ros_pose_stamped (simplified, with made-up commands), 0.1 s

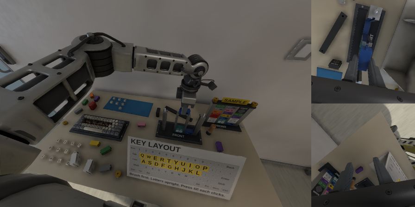R 300 -380 260, 0 0 -100, -94 35 0, 44. L 460 -26 193, 0 -1 -100, -100 -6 0, 21. Base. Head 14 45. Camera 119 20 553, 69 18 -71, 25 -97 0
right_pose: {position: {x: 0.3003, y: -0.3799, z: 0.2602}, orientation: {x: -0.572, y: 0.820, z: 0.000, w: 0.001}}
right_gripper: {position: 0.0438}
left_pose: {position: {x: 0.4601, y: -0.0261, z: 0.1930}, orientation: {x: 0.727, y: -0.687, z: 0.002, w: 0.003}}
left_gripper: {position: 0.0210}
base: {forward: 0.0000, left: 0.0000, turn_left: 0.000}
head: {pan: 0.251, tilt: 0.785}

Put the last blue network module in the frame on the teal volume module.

right_pose: {position: {x: 0.3005, y: -0.3801, z: 0.2603}, orientation: {x: -0.572, y: 0.820, z: 0.000, w: 0.001}}
left_pose: {position: {x: 0.4586, y: -0.0259, z: 0.1864}, orientation: {x: 0.729, y: -0.684, z: 0.000, w: -0.002}}
left_gripper: {position: 0.0004}
base: {forward: 0.0000, left: 0.0001, turn_left: 0.000}
